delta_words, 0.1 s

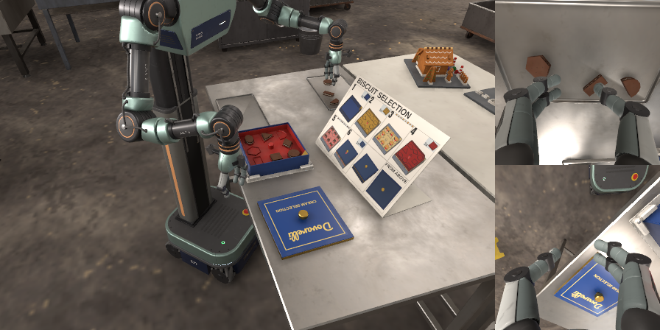R -72 719 740, 0 100 0, 51 0 86, 50, tips 0 -34 145, 12 33 146, -12 33 146. L 375 755 1496, 0 100 0, 15 0 -99, 49, tips 0 33 146, 12 -33 147, -12 -33 147. Base. Camera 822, -2 65 76, 100 4 0

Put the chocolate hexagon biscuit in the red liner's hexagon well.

R right 0 close 1t500500500i500500500m500500500 L right 1 down 1 away 34 cw 9 open 1t500500500i500500500m500500500 B500500500
